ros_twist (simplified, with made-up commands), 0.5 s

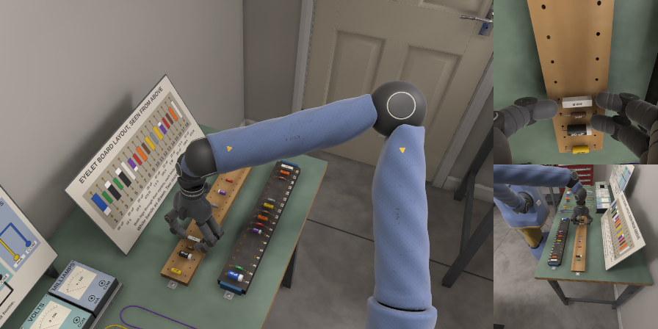R 654 -392 880, -1 21 -98, -100 8 3, 42, tips 0 -33 159, 15 33 160, -15 29 159. Base. Camera 232 147 1945, 28 -60 -75, -91 -42 0

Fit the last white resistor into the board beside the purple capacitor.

twist: {linear: {x: -0.041, y: -0.021, z: 0.072}, angular: {x: 0.00, y: 0.00, z: 0.00}}
gripper: {position: 0.027}
thumb: {thumb_x: 0.000, thumb_y: 0.000, thumb_z: 0.000}
index: {index_x: 0.000, index_y: 0.000, index_z: 0.000}
middle: {middle_x: 0.000, middle_y: 0.000, middle_z: 0.000}
cmd_vel: {linear: {x: 0.000, y: 0.000}, angular: {z: 0.000}}
